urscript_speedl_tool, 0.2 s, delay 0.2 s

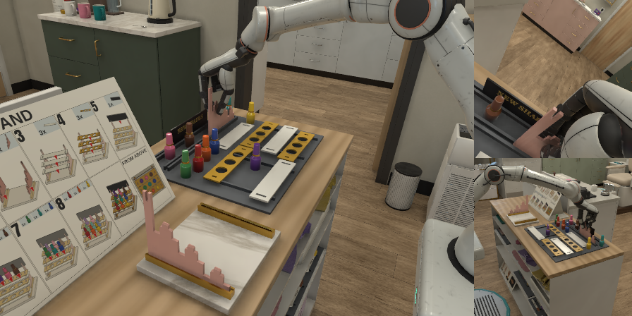R -46 418 1054, 0 100 0, -89 0 45, 0, tips 21 55 176, 34 76 178, 9 76 177, -14 58 83, -30 58 76. Base. Camera 509, 2 49 87, 100 -4 0

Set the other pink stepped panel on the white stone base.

speedl(in_tool([0.092, -0.035, -0.123, 0.02, -0.02, 0.36]), a=5)
rq_move(255)
set_thumb([0.000, 0.000, 0.000])
set_index([0.000, 0.000, 0.000])
set_middle([0.000, 0.000, 0.000])
set_ring([0.002, 0.007, -0.004])
set_little([-0.002, 0.005, -0.003])
set_base([0.000, 0.000, 0.00])
